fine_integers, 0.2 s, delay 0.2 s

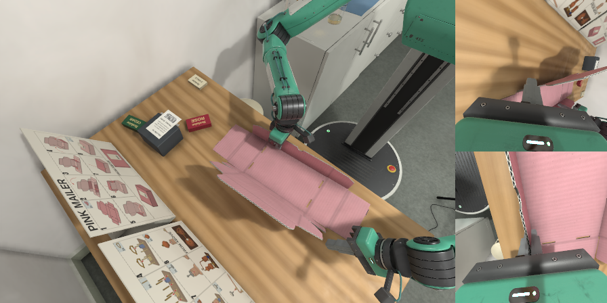R 526 -240 27, 1 0 -100, 100 8 1, 3. L 726 66 99, 21 -61 -77, -8 -79 61, 0. Base. Camera 952 -47 770, -33 -37 -87, -68 73 -6
52608,-23993,2688,21233,23011,142,269,72628,6633,9905,24667,-62,3002,0,0,0,0

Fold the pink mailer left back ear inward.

52619,-24065,2566,21285,23023,66,0,71536,4175,3324,23749,940,377,13,3,-2,1
